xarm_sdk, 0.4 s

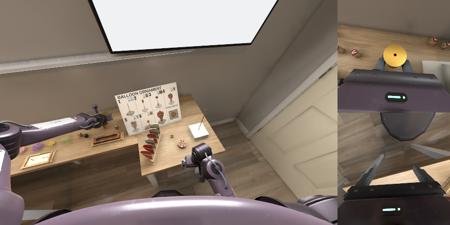R 304 -152 53, 0 0 -100, 0 100 0, 110. L 673 431 74, 69 20 -69, 28 -96 0, 40. Base. Camera 132 -2 738, 65 -3 -76, -5 -100 0
right.set_servo_cartesian([304.4, -152.2, 53.3, -179.9, -0.1, -180.0])
right.set_gripper_position(850)
left.set_servo_cartesian([672.8, 431.4, 74.4, -179.9, -46.1, 16.1])
left.set_gripper_position(311)
base.move(0.0, 0.0, 0.0)

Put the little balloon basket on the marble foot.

right.set_servo_cartesian([304.5, -152.6, 53.3, -180.0, -0.1, -180.0])
left.set_servo_cartesian([606.8, 344.8, 120.0, -179.8, -46.0, 4.5])
left.set_gripper_position(9)
base.move(0.0, 0.1, 0.0)
